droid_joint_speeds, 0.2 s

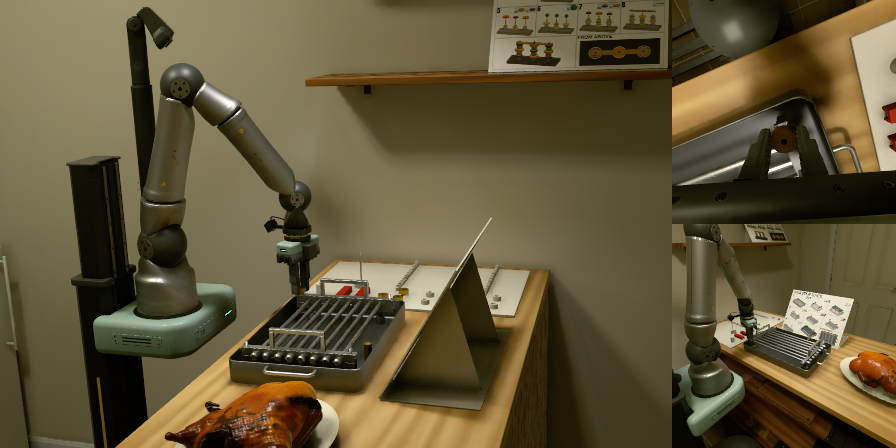R joints 17 9 38 138 -9 35 -135, 344 106 83, 0 0 -100, 29 96 0, 26. Torso joints 497. Base. Camera 1052 -1711 690, -31 92 -23, 95 31 -4

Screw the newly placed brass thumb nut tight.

[-0.09, -0.01, -0.09, 0.00, 0.02, 0.00, 0.54, 1.00, 0.000, 0.000, 0.000, 0.00]
